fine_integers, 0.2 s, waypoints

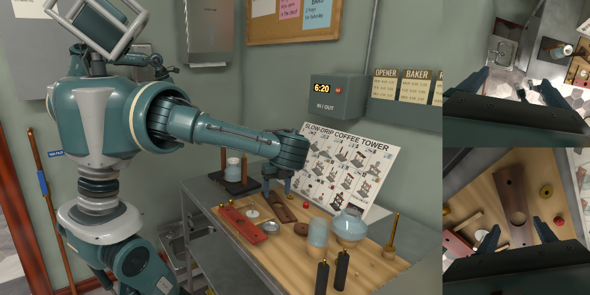R 447 -359 67, 1 0 -100, 74 -67 0, 70. L 511 226 349, 24 -19 -95, -40 -91 8, 110. Base. Camera -385 -722 566, 76 56 -33, 59 -81 -2
44693,-35910,6667,28719,12684,109,6985,51146,22609,34860,29127,-5853,4111,11000,0,0,0

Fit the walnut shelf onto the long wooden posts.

44735,-35940,6153,28727,12657,118,6985,51141,22569,34862,29128,-5854,4112,11000,-26,-11,-1
